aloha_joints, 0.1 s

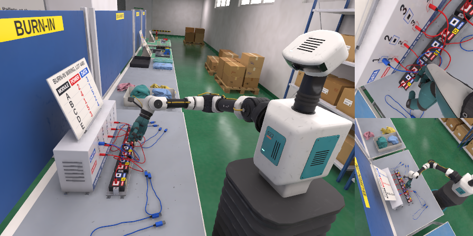R joints 4 72 97 91 -63 105, 486 -454 1036, 45 81 -38, 23 -51 -83, 15, tips 17 26 107, 17 68 108, 7 43 74, -10 40 66, -22 39 59. Torso joints 402. Base. Camera 582 451 1619, -31 -84 -44, -95 31 8
[0.066, 1.255, 1.687, 1.580, -1.095, 1.827, 0.16, 0.017, 0.026, 0.107, 0.017, 0.068, 0.108, 0.007, 0.043, 0.074, -0.010, 0.040, 0.066, -0.022, 0.039, 0.059, 0.402, 0.000, 0.000, 0.000]

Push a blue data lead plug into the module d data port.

[0.046, 1.232, 1.778, 1.428, -1.141, 1.653, 0.10, 0.018, 0.030, 0.106, 0.018, 0.063, 0.108, 0.007, 0.043, 0.074, -0.010, 0.040, 0.066, -0.021, 0.039, 0.058, 0.402, 0.000, 0.000, 0.001]
